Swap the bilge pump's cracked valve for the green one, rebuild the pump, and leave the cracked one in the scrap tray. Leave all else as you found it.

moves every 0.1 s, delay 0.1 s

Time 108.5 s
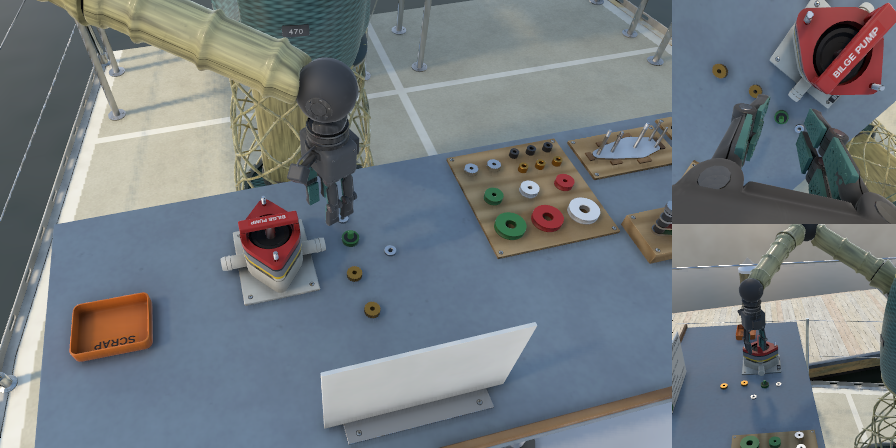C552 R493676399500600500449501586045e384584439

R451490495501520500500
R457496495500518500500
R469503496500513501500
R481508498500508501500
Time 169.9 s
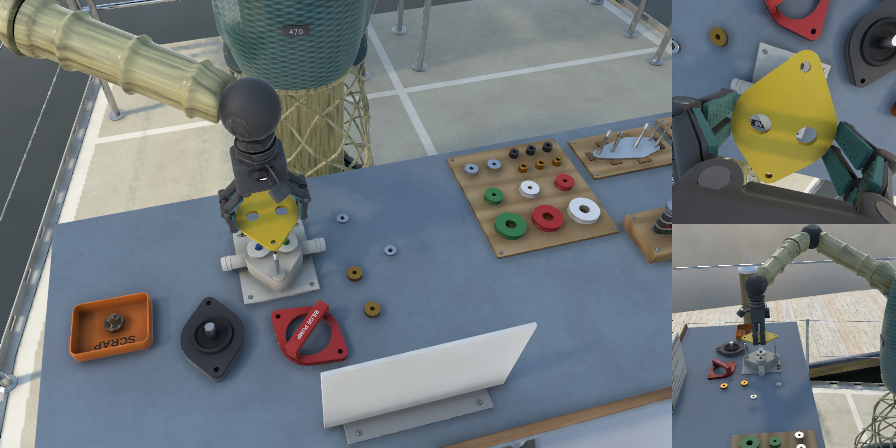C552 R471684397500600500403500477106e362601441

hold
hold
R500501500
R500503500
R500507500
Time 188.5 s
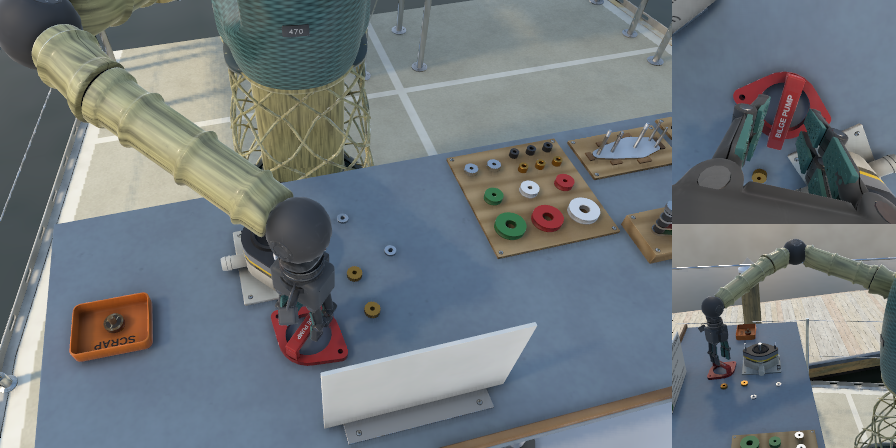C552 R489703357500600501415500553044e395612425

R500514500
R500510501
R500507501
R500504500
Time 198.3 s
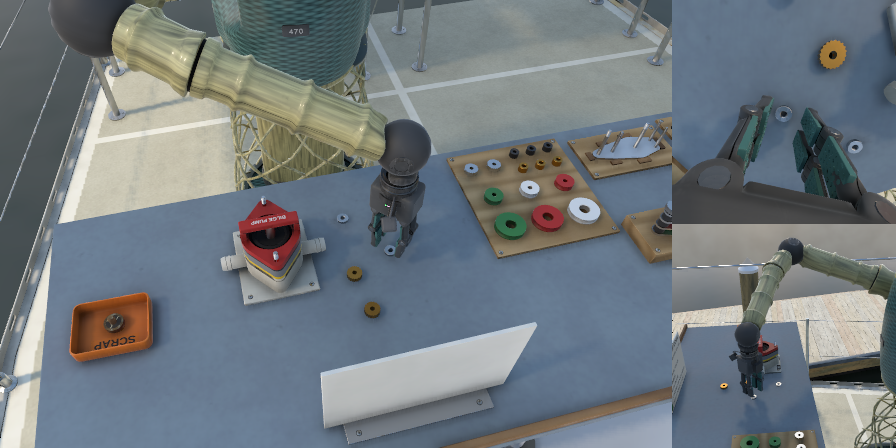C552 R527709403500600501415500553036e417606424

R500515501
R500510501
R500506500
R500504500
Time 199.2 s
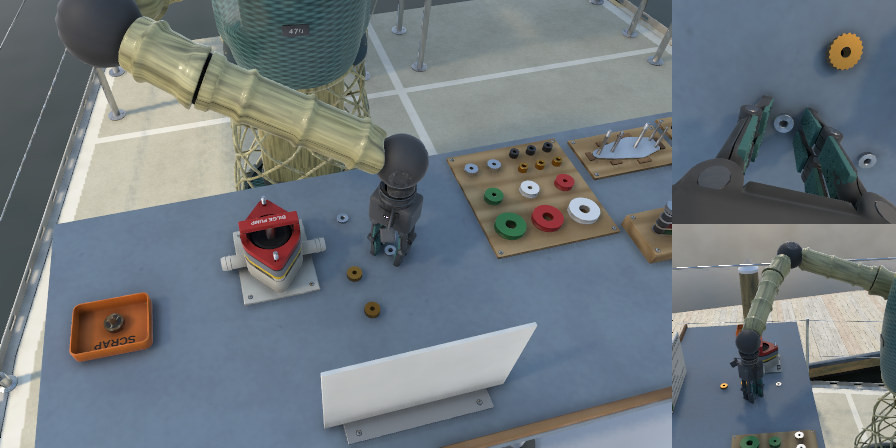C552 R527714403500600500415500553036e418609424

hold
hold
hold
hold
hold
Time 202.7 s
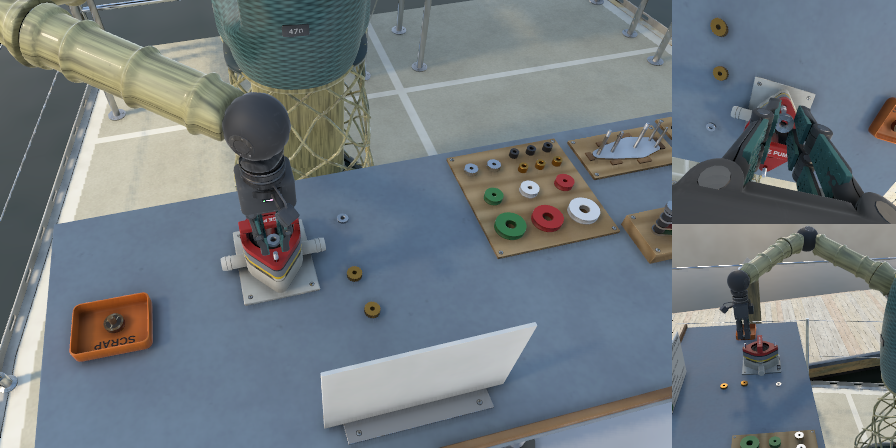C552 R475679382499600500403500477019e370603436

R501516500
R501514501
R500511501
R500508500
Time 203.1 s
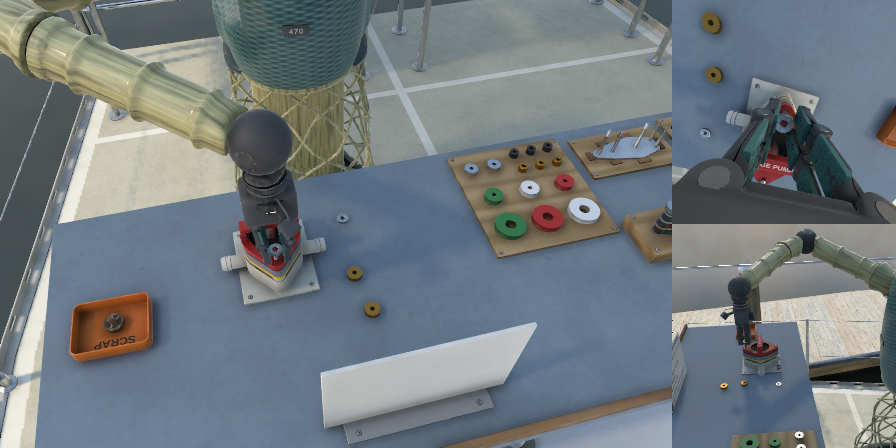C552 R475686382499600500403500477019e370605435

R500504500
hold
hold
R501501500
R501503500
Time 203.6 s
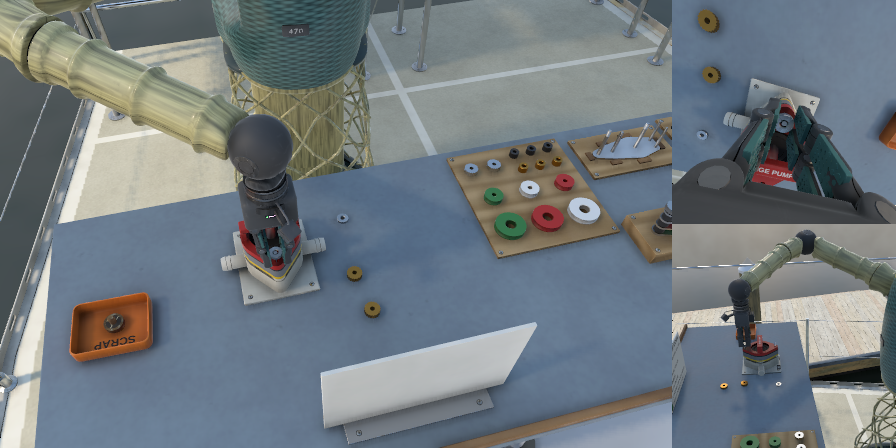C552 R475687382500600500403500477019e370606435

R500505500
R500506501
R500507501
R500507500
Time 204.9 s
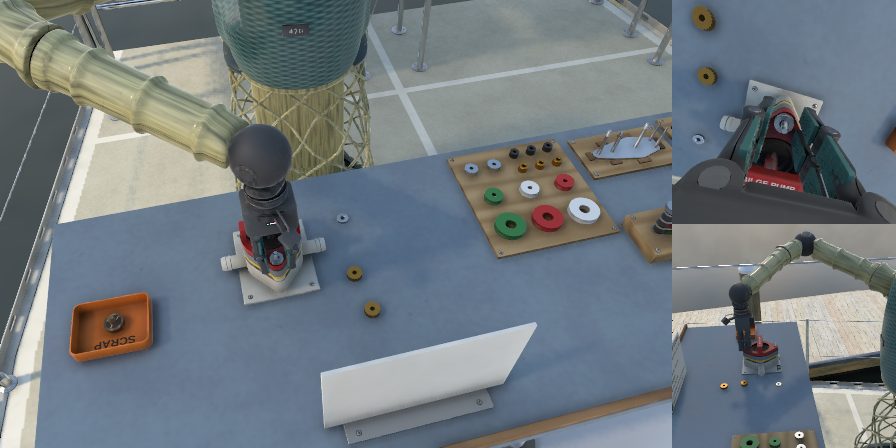C552 R475691382500600500403500477032e370608434

hold
R500499500
R501496501
R501487501
R502477503
R507471510
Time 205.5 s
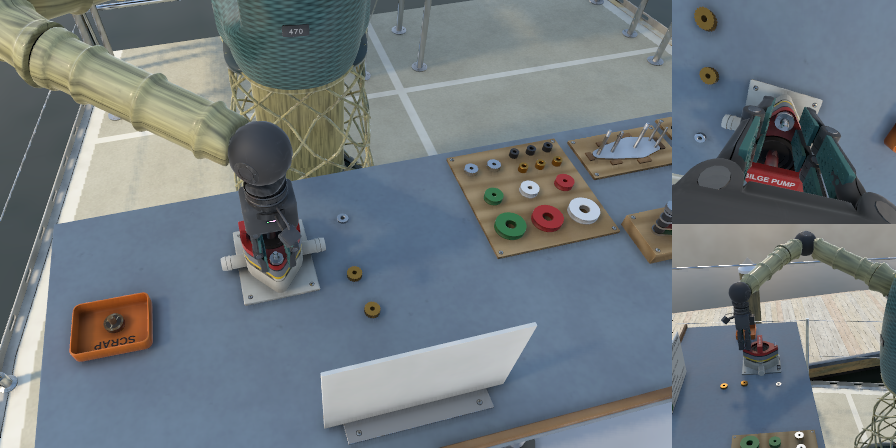C552 R475687382500600500403500477033e370605435

R513471519500500501504
R521479530
R527492539500500500500
R531506545
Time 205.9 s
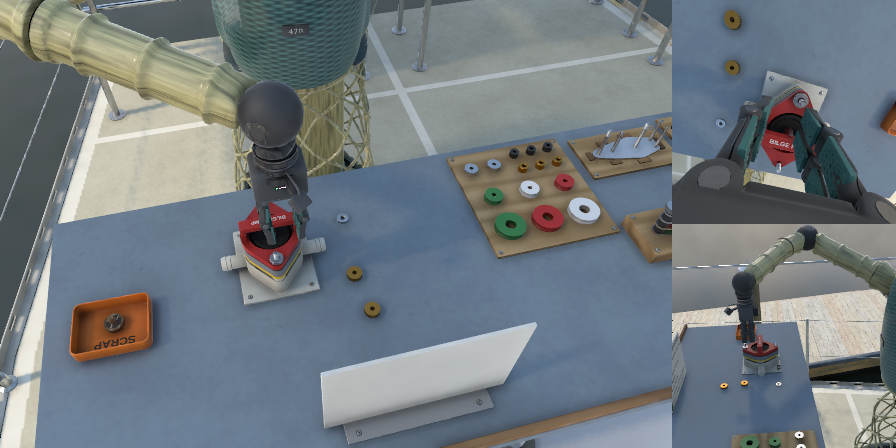C552 R482677392500600500403500477037e373599436

R532516546
R531525544
R529532542
R525536536
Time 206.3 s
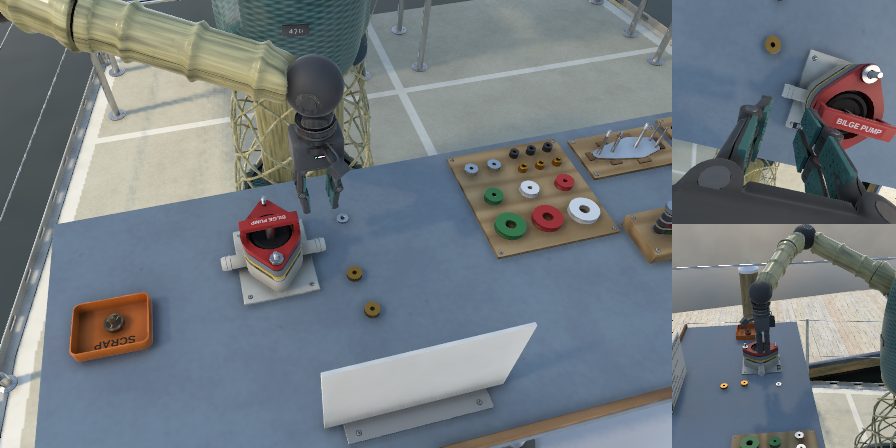C552 R496685412500600500403500477037e383599433

R519537528
R513533519
R507526510
R502516504
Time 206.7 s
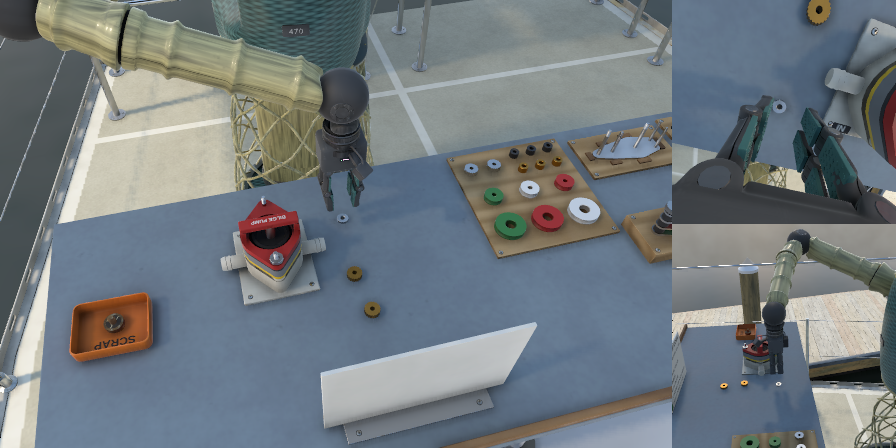C552 R504700423500600500403500477037e391604429

R500507501
R500502500
hold
hold
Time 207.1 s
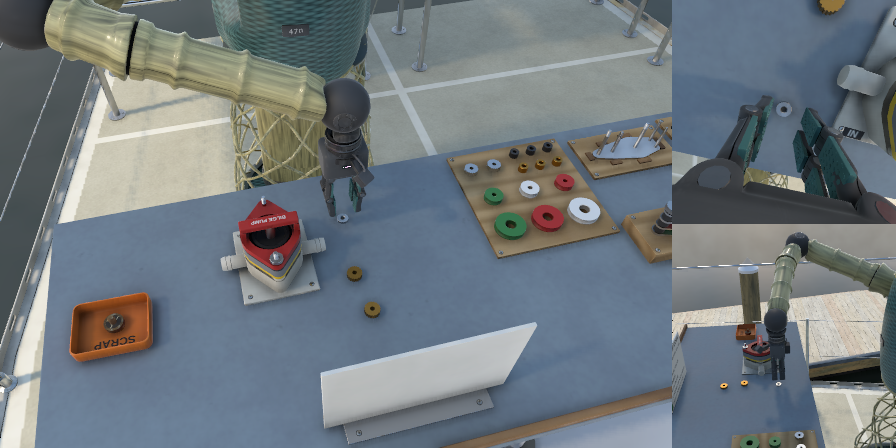C552 R504703423500600500403500477037e391605428

hold
R501501500
R501503500
R500509500
R500514500500499500500
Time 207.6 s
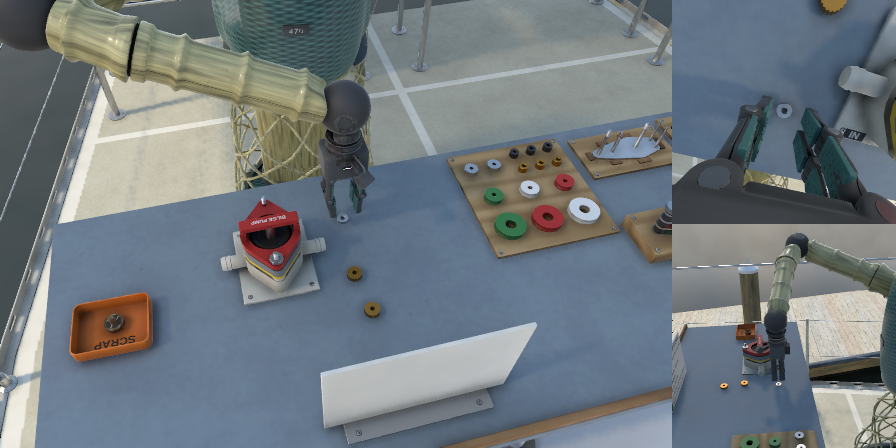C552 R504705423500600500403500477037e391606428

R500517500
R501517500
R500515500
R500511500
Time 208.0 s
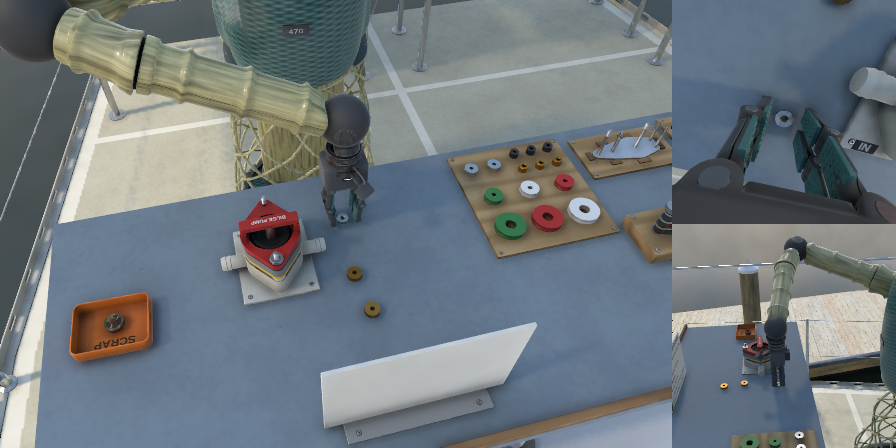C552 R504713423500600500403500477037e393609427

R500506501
R501503501
hold
hold
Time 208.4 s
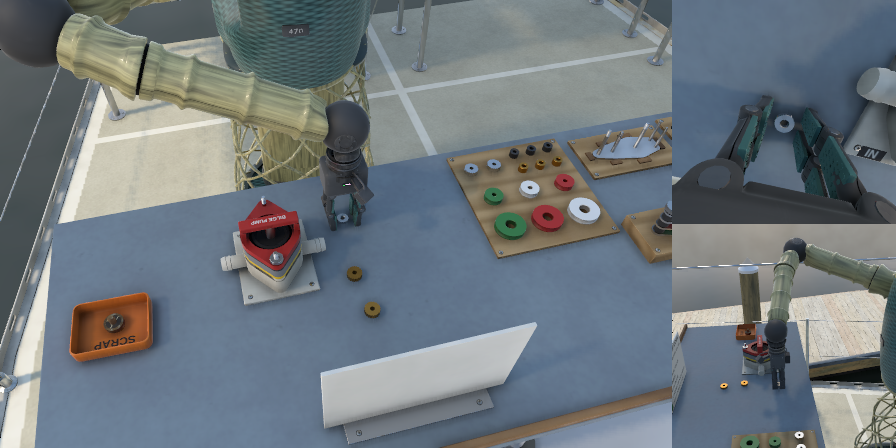C552 R504714423500600500403500477036e393610426

R500500500500500500464
hold
hold
hold
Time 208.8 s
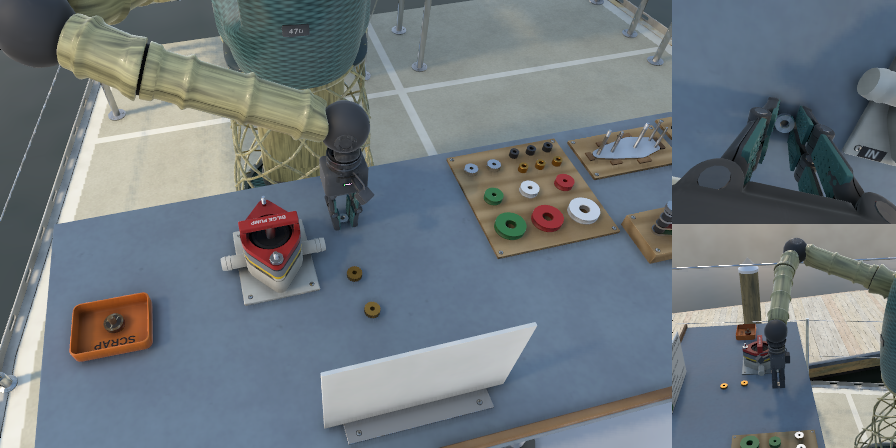C552 R504714423500600500403500477020e393610426

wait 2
R500498500
R500495500
R499486500
R498476500
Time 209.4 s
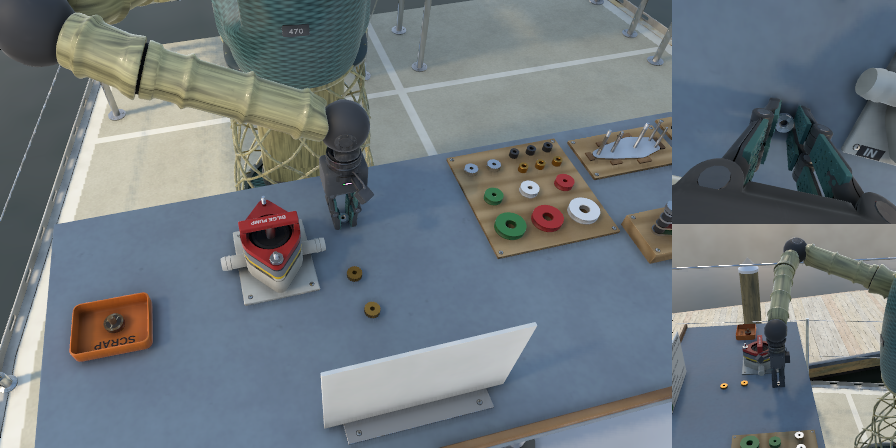C552 R504713423500600500403500476019e392609427

R493464499e486485508
R487456496
R477452493
R469452492
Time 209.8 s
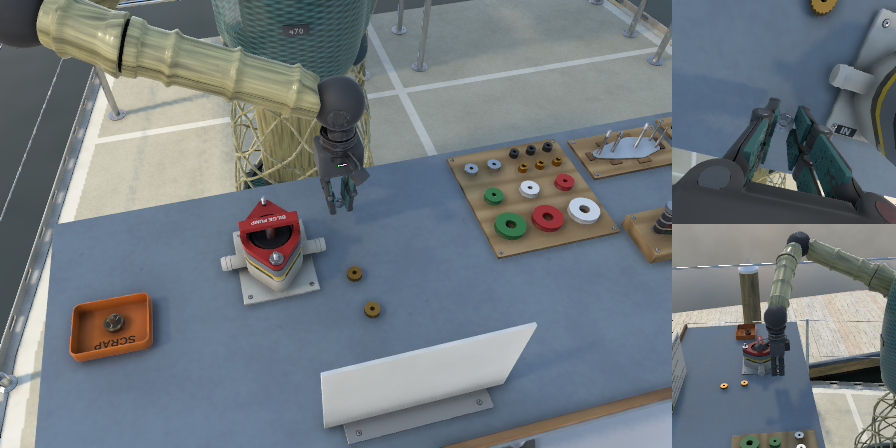C552 R500696422500600500403500476019e383601432

R462455490
R457462488
R454471486
R456480487
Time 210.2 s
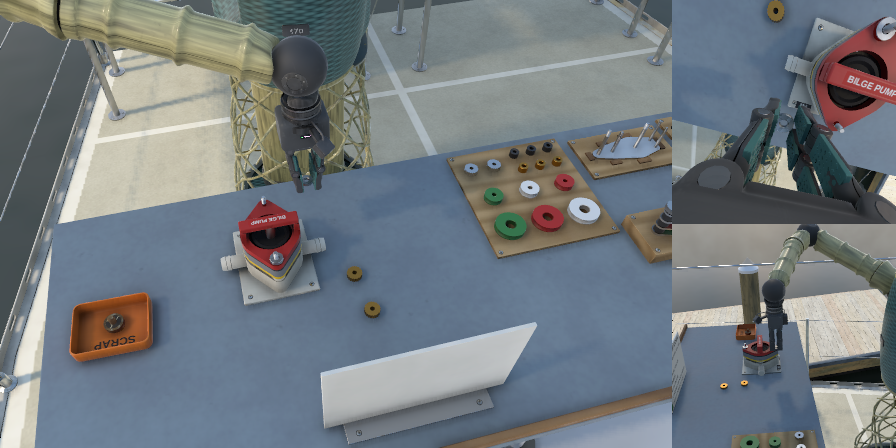C552 R482678417501600500403501476019e364595442

R464492490
R475501493
R487505496
R496505498
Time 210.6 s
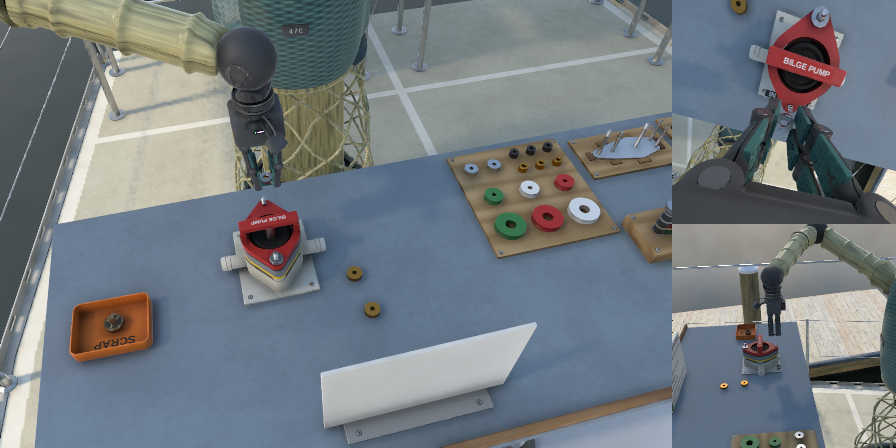C552 R468675413500600500403501477019e354597447

hold
hold
hold
R500501500
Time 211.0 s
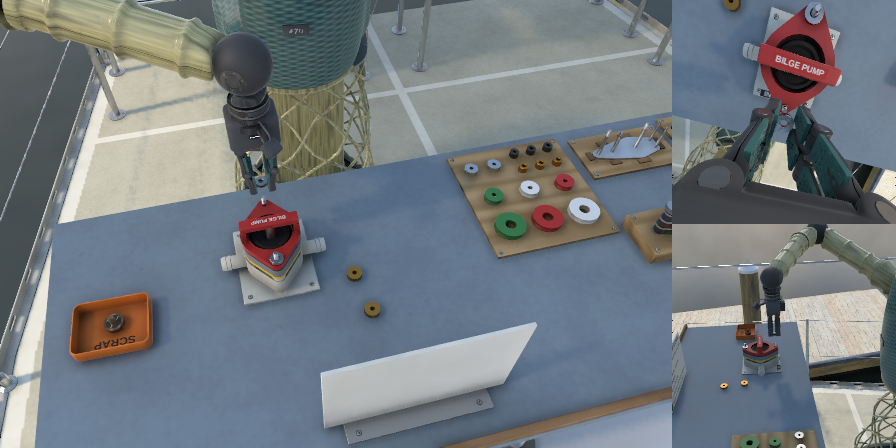C552 R468676413500600500403500477019e354597447

R500503500
R500508500
R501512501499500500500
R501515501
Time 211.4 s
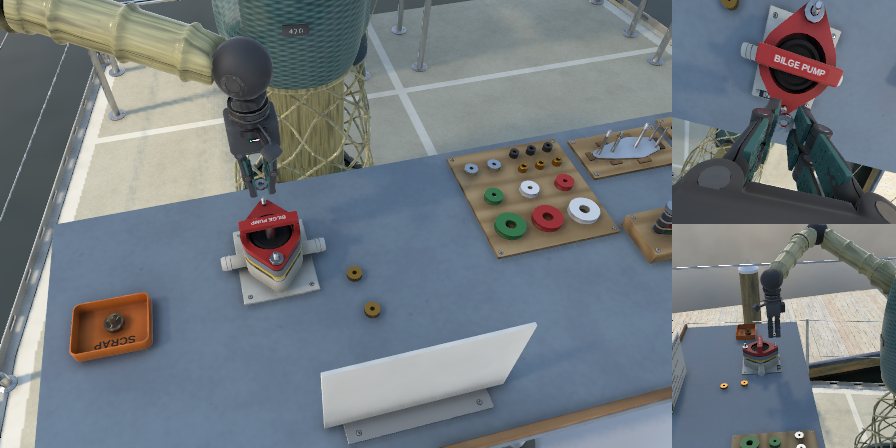C552 R468679413500600500403500476019e355598447

R501516500
R500515500
R500512500
R500507500
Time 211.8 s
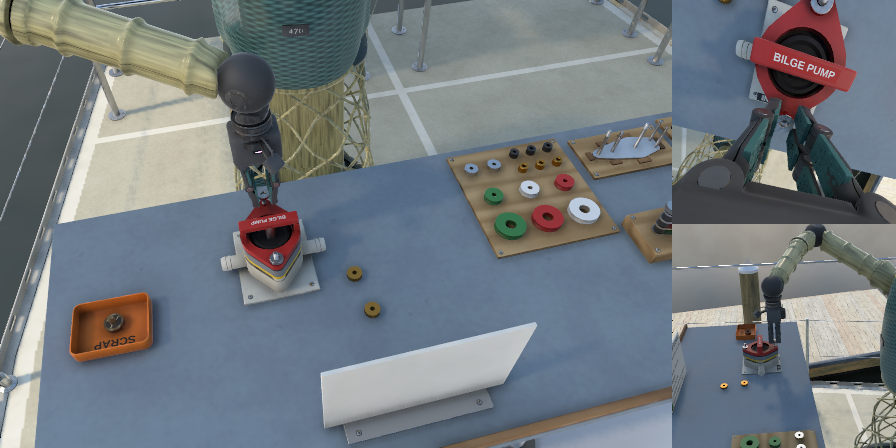C552 R468686413500600500403500477019e355601445

R501503500
hold
R500500500
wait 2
R501501500
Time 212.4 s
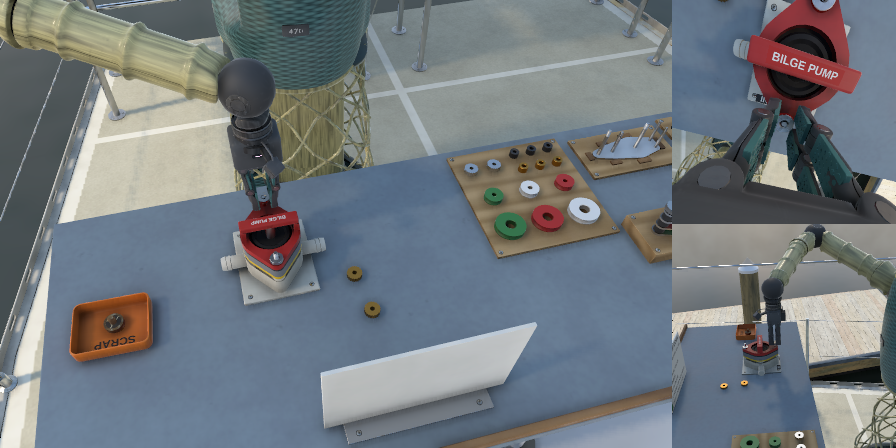C552 R468687413500600500403500477019e355601445

R501502500
R500505500
R500507500
R501507500e500506498
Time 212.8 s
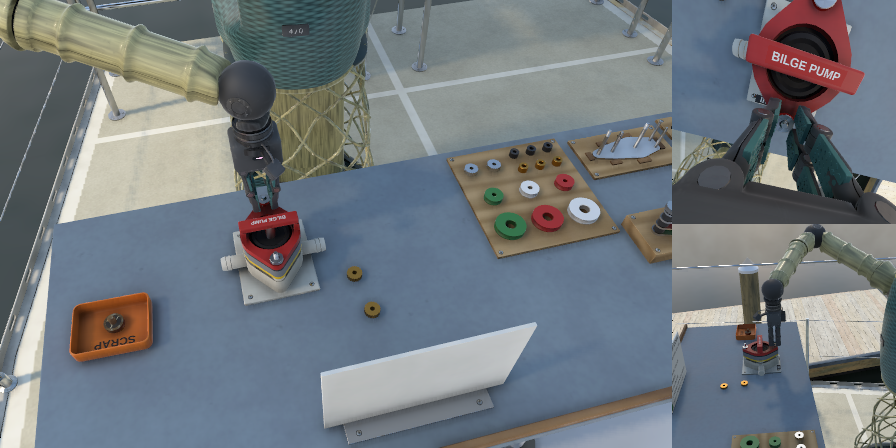C552 R468689413500600500403500477019e355602444

R501507500e499506498
R501505500e499503499
R501505500e500503499
hold
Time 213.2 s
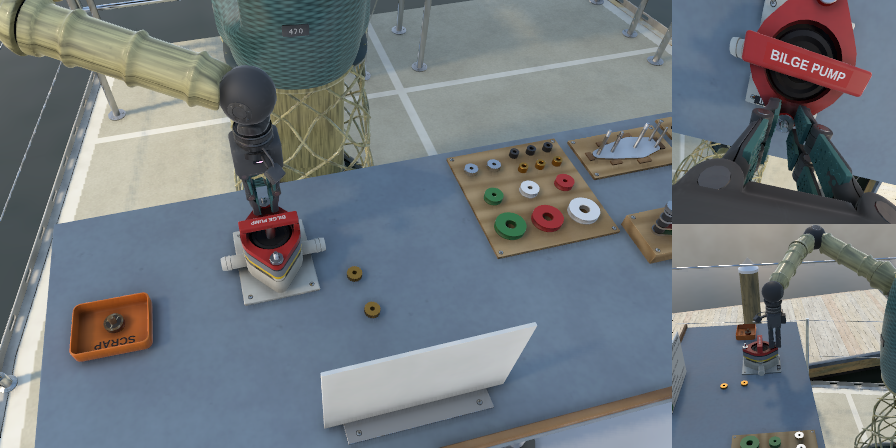C552 R468691413500600500403500477019e355604444

hold
hold
R501501500500500500513
hold
hold
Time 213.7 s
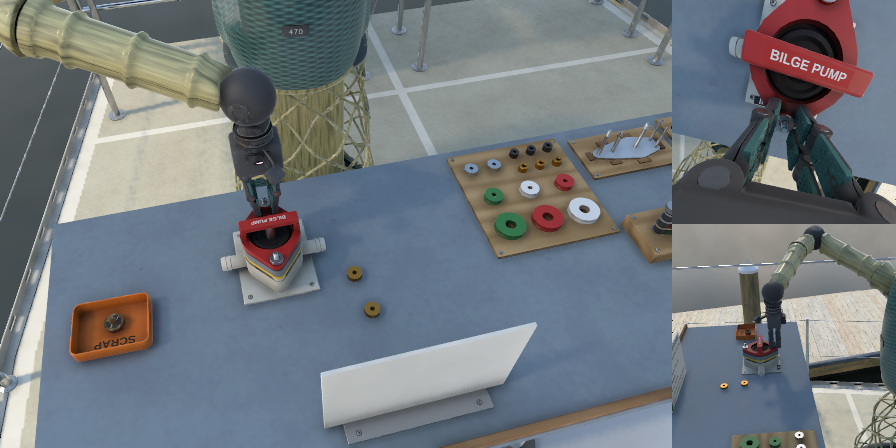C552 R468691413500600500403500477028e355604444

hold
hold
hold
R500499500
R500496500
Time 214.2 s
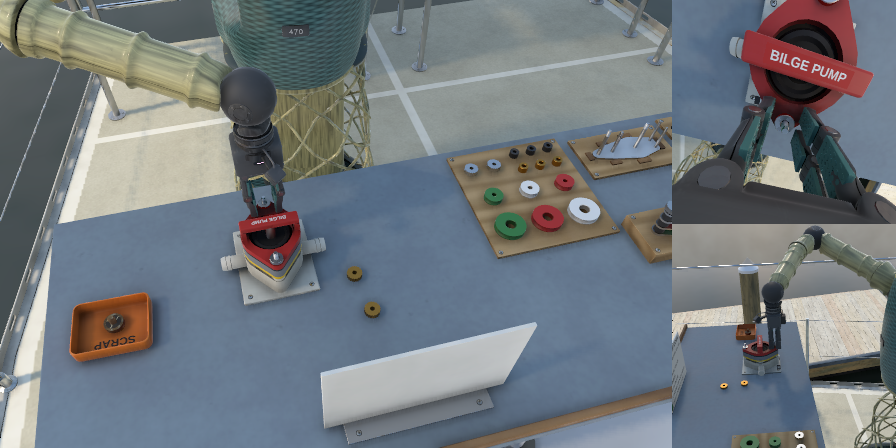C552 R468691413500600500403500477032e355604444

R501487500
R503478498
R510471492
R518469485500500500504
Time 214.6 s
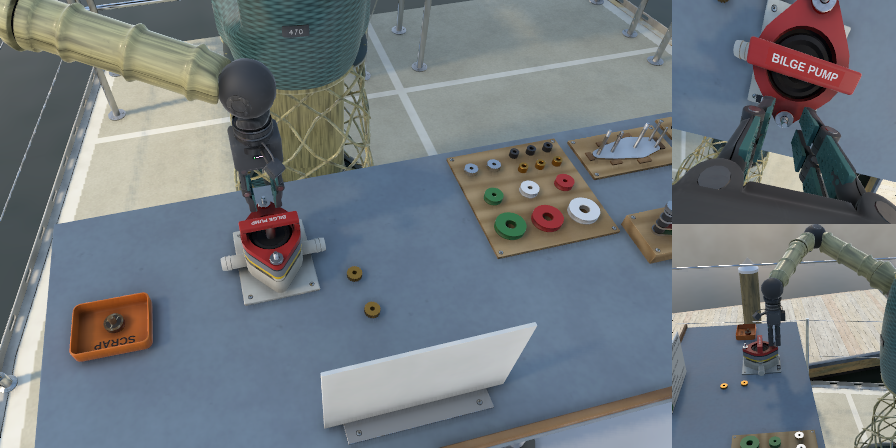C552 R469684412500600500403500477033e357600445

R529476475
R539486467
R544499463
R546508461500500500504
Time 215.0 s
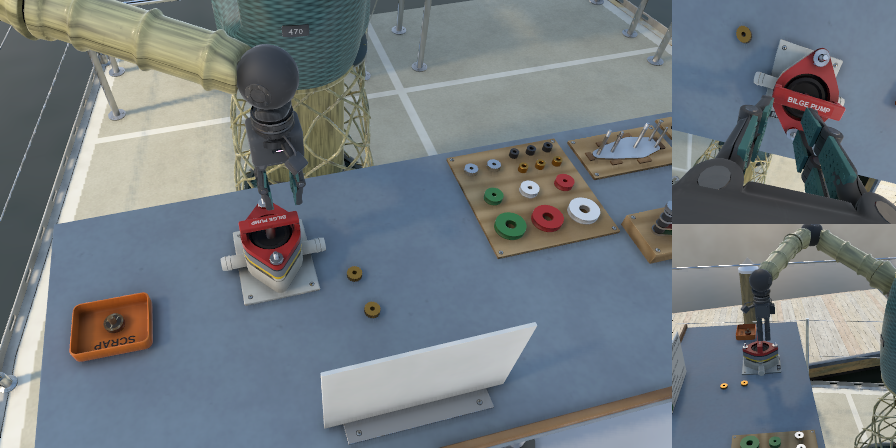C552 R482675400500600500403500477037e373597437

R545515462
R544521462
R541526464
R539531466
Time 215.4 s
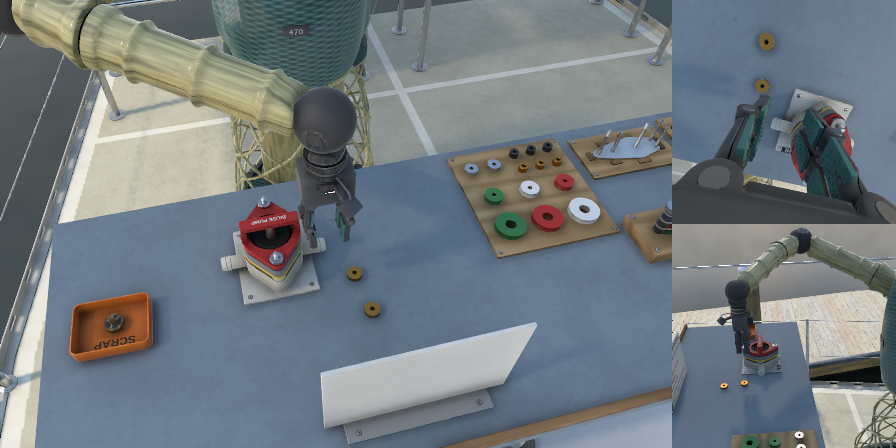C552 R501682383500600501403500477041e395604428

R534535471
R527537477
R518533484
R509526491
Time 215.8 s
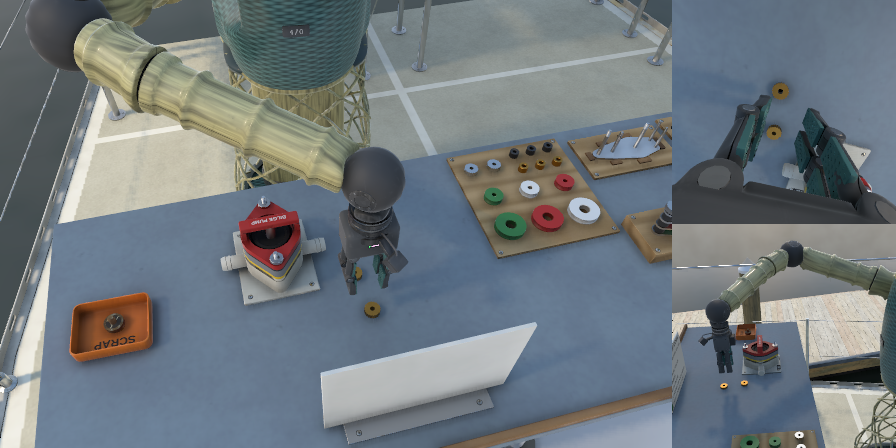C552 R515697371500600501403500477041e411614423

R503516497499501499500
R501508500
R500503500499500500500
R500501500
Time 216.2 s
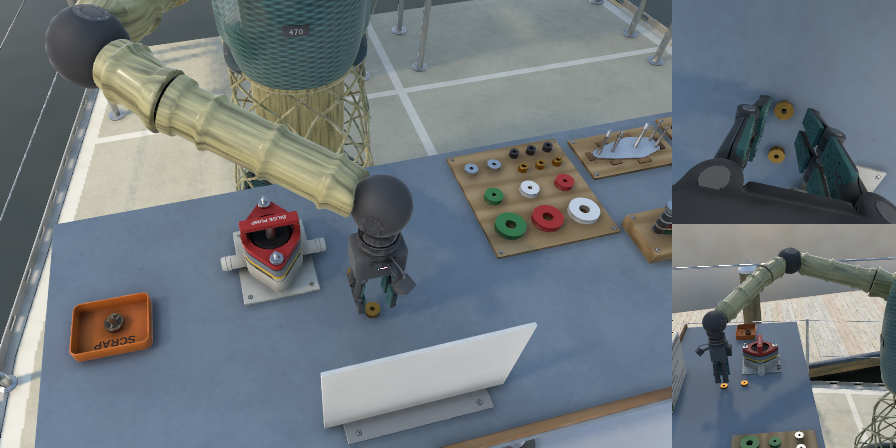C552 R517703370500600500403500477041e412617422

hold
hold
hold
hold
R500502500
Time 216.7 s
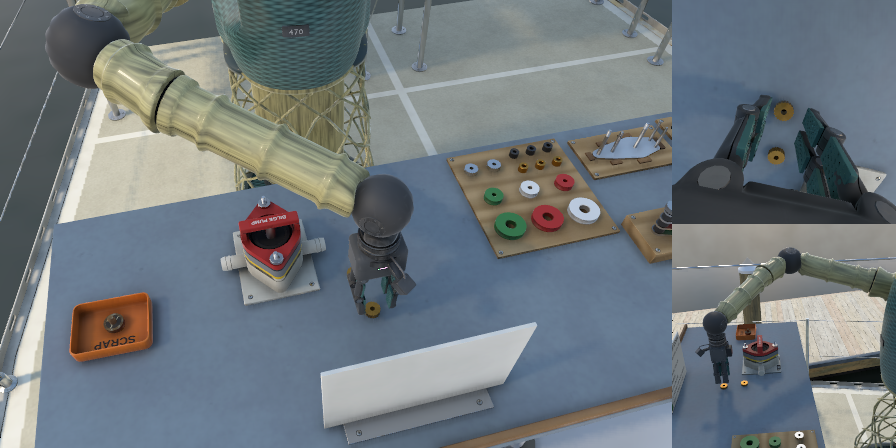C552 R517703369500600500403500477041e412617422

R500504500
R500509500
R501514500501500500500
R501517500
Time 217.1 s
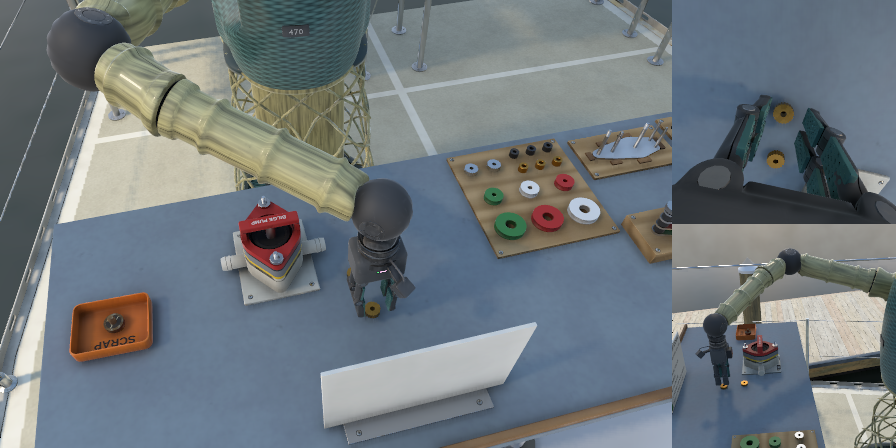C552 R517707369500600500403500477041e412619421

R500517500
R500515501
R500511501
R500506500
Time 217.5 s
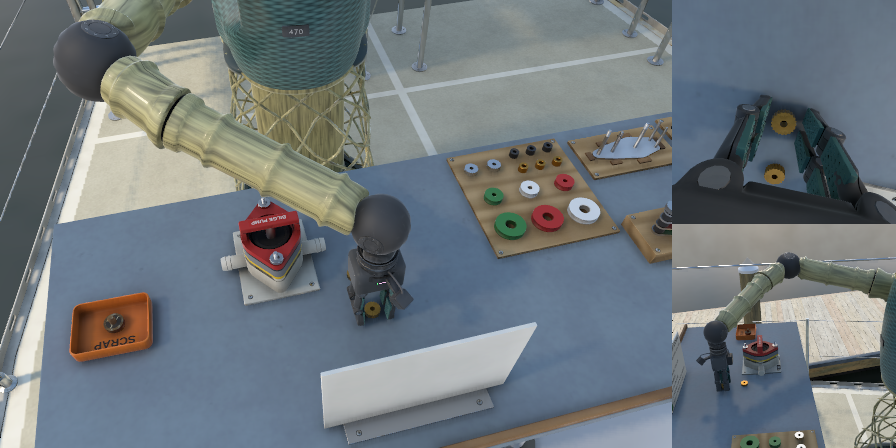C552 R517714369500600501403500477041e413622421

R500503500
hold
R501500500500500500460
hold
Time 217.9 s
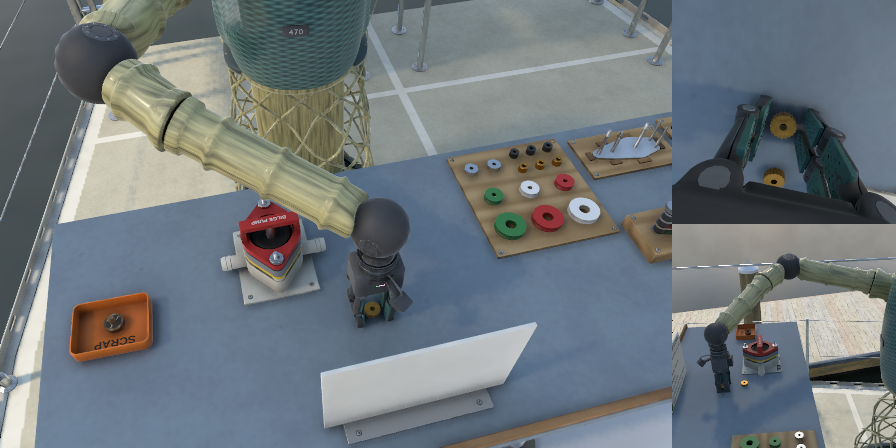C552 R517715369500600501403500477040e413623421

hold
hold
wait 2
R500498500
R500495501
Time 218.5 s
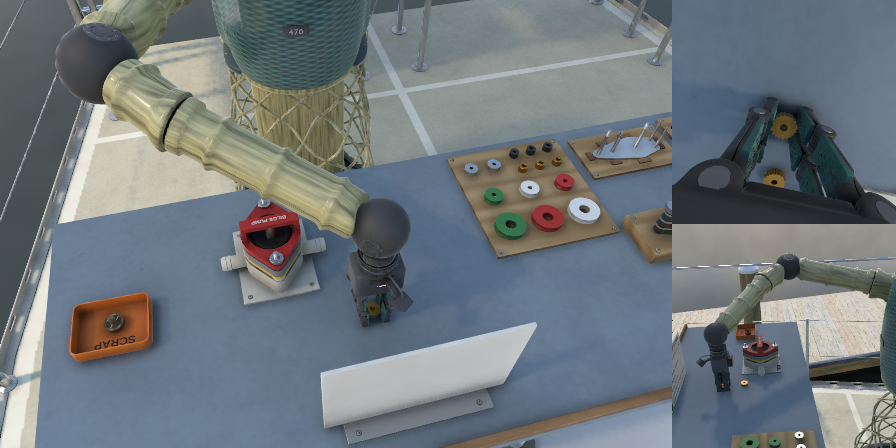C552 R517715369500600501403500477025e413623421

R499488501
R498479501500499500500
R495468502500497500500
R490459503500495500500
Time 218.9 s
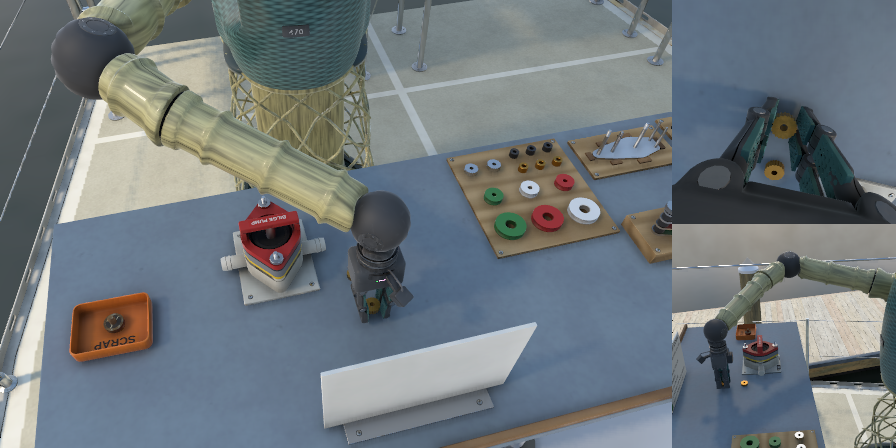C552 R516708370500600500403500476025e411618422

R481454505500492500500
R473452508500488500500
R466455510500484500500
R461460511501482501500
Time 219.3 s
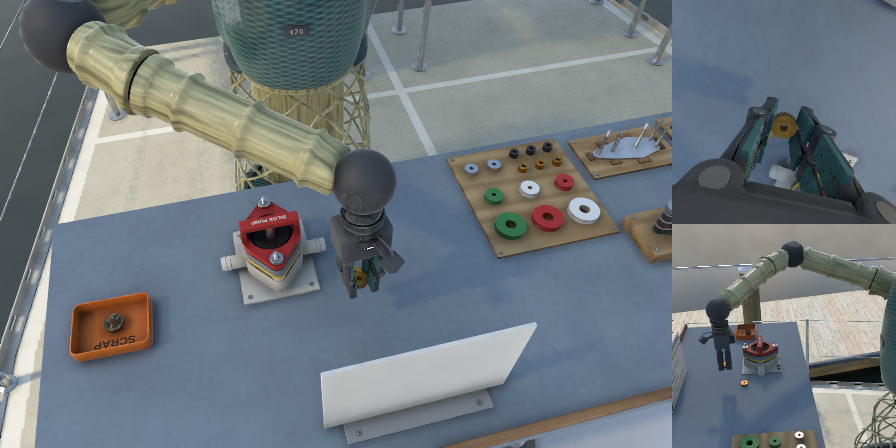C552 R507688372501600499408500462025e398608426

R457466513501480501500
R454472513501478501500
R455480513501479501500
R459487511501481500500
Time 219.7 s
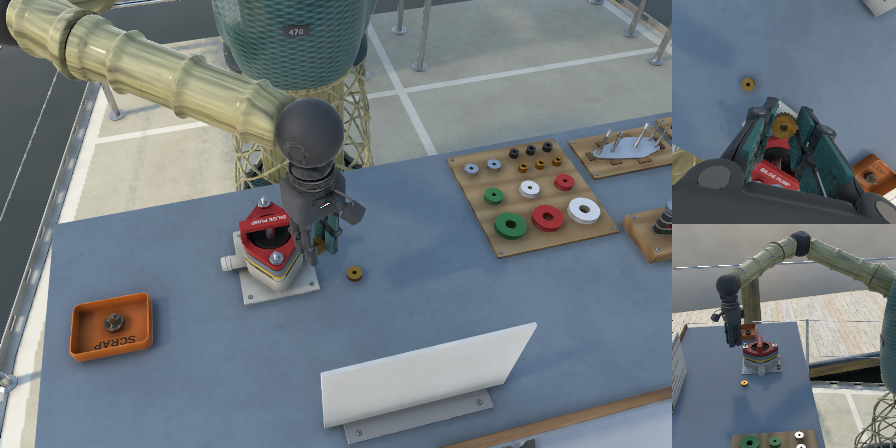C552 R488674378500600500424500435025e378603433

R469498509501485500500
R479505506501489501500
R490507503
R497505501
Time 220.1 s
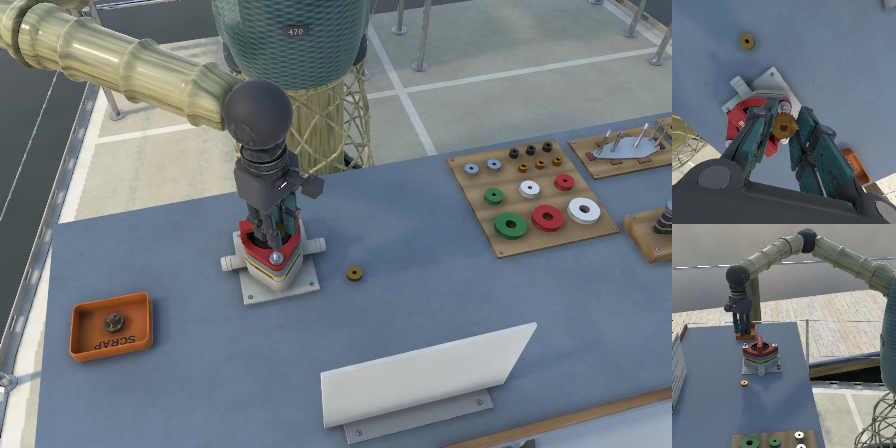C552 R475673381500600500438500421025e369605436

hold
hold
hold
R500501501
R500504501499499500500
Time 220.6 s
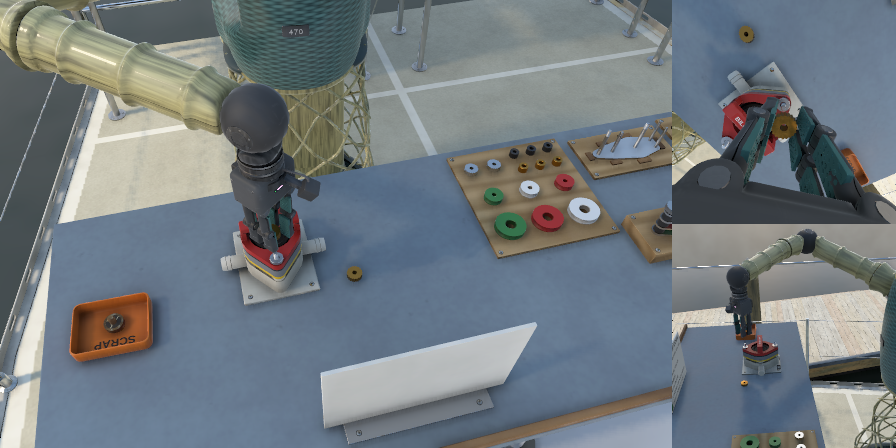C552 R475674382500600501438500421025e369605436

R501509500
R501514500
R501518500
R501519500500500499500
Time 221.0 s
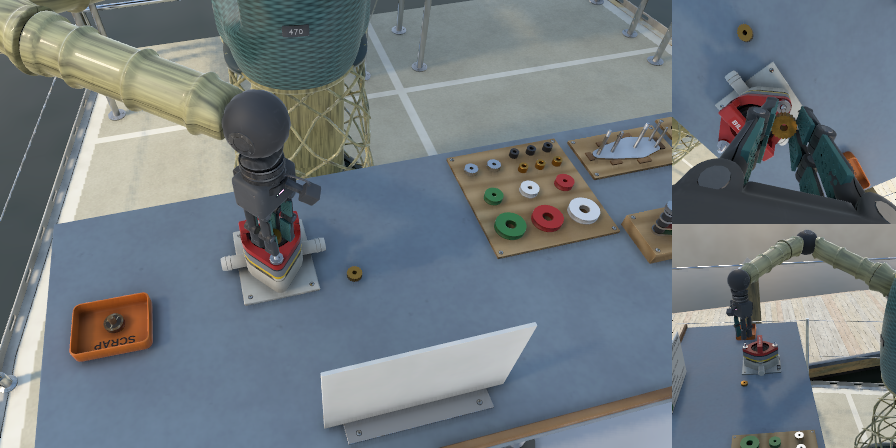C552 R475679382500600500439500421025e369608435

R501516500
R500513500
R500509501
R500505501
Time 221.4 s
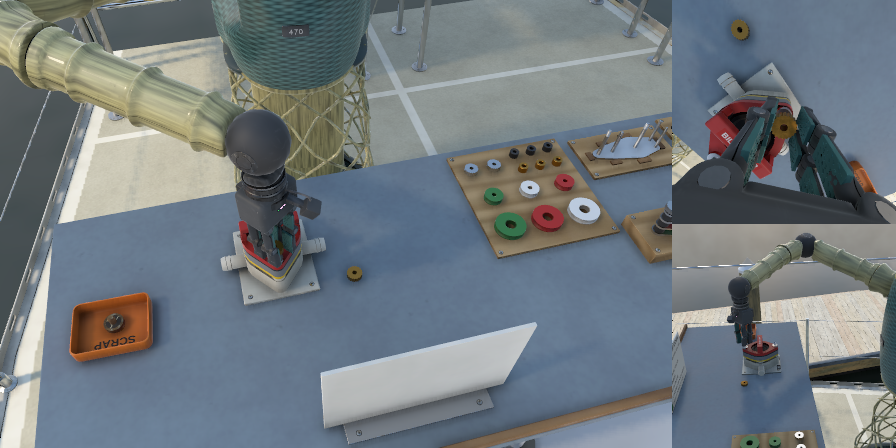C552 R475686382500600500439500421025e368611435

hold
hold
hold
R501501500
R501503500
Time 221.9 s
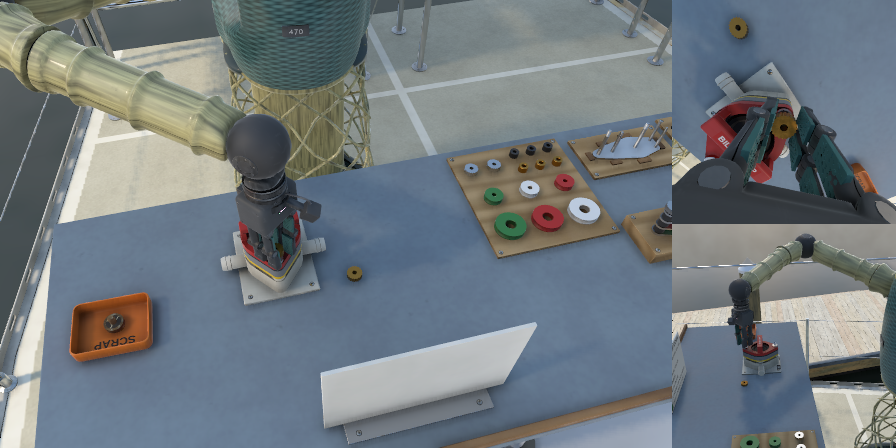C552 R475687382500600500439500421025e368611434

R500504500
R500504500
hold
hold
R500502500500516500500
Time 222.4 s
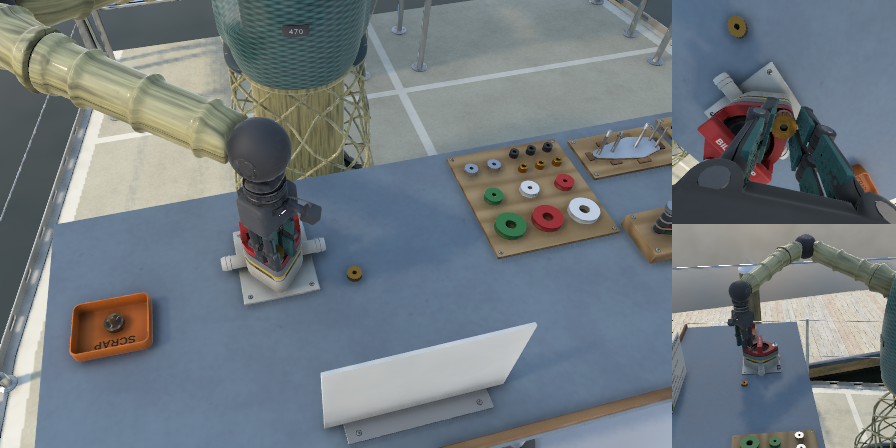C552 R475688382500600500439500421025e369611434

R500502500500533500500
R501502500499542500500
R501502500500548500500
R501502500500551500500
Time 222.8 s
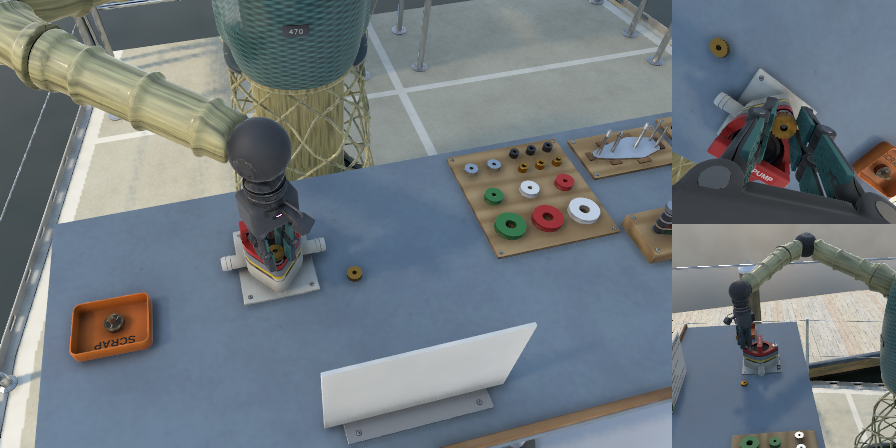C552 R475688382500600500409500460025e370608435

R501502500500551500500
R501502500500551500500
R501502500500551500500e504491501
R501502501500551500500
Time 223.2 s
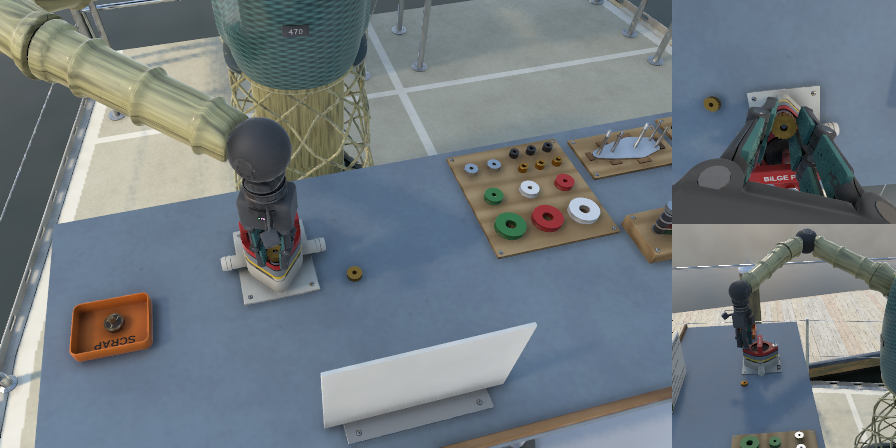C552 R475688382500600500406500534025e371603436

R501502501500551500500
R501502500500551500500
R501502500500553500500
R501502500500554500500
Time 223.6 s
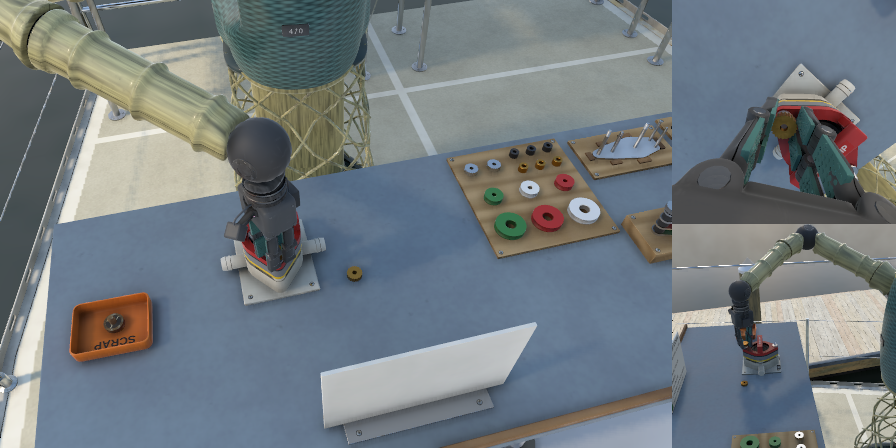C552 R475688382500600500457500590025e374597437

R502502500500553500500
R502502500500554500500
R502502500500554500500
R502502500500554500500
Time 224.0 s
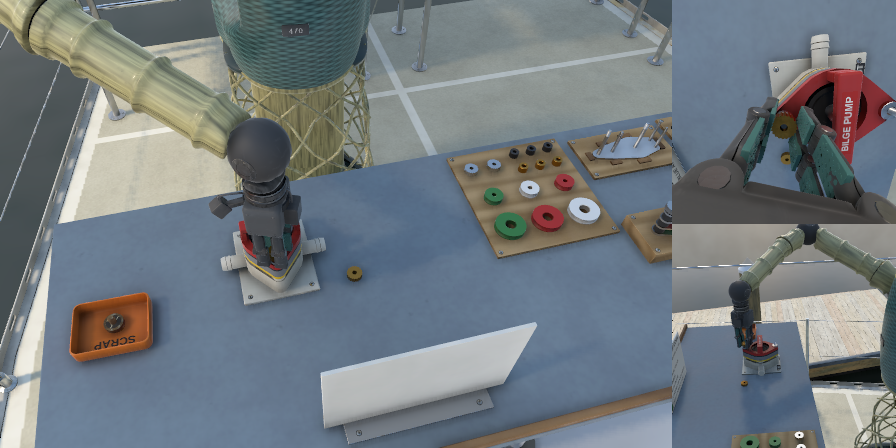C552 R475688382500600500535500594025e377590439

R502502500500554500500
R502503500500553500500
R501503500500553500500
R501503500500554500500
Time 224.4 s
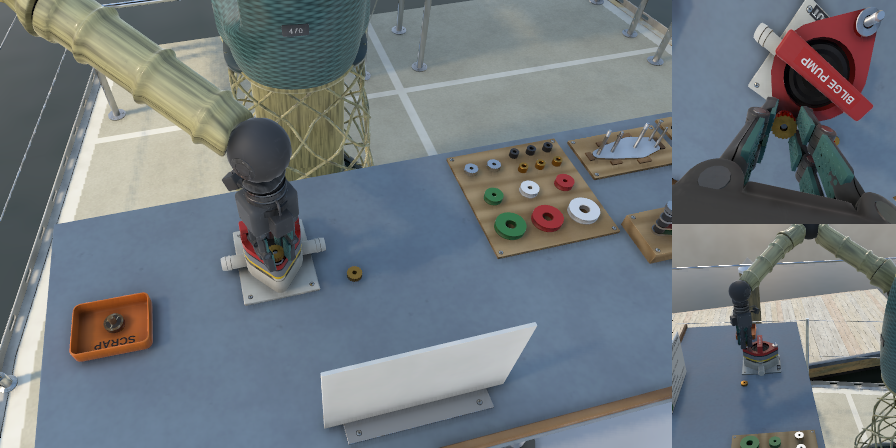C552 R475688382500600500592500539025e382583441

R501503500500553500500
R501503500500553500500
R501503500500553500500
R501503500500554500500
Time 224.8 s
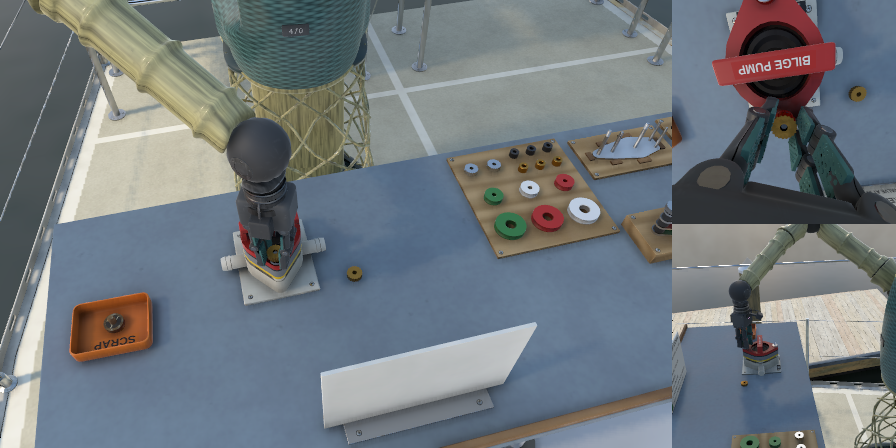C552 R475688382500600500592500461025e389574444

R501503500500554500500
R501503500500549500500
R501503500500543500500
R501503500500529500500
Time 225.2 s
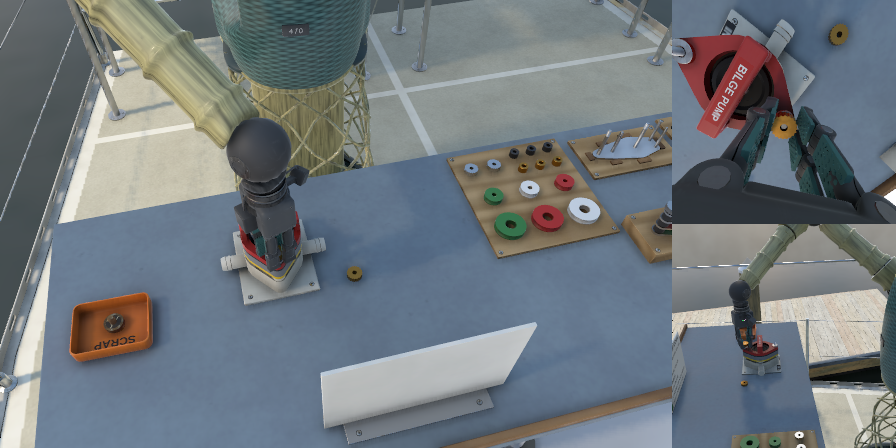C552 R475688382501600500540500408025e398566448

R501503500500513500500
hold
hold
R500503500500500500512
